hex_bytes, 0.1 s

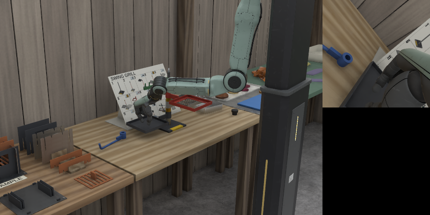R -78 796 2072, 12 97 22, -74 -6 68, 11, tips 20 35 149, 21 77 150, 8 53 89, -13 49 79. Base. Camera 887, 0 33 94, 100 0 0

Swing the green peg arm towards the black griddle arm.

8217FD8487F47FB7C0E60800800800800800800800800800800800800800800800
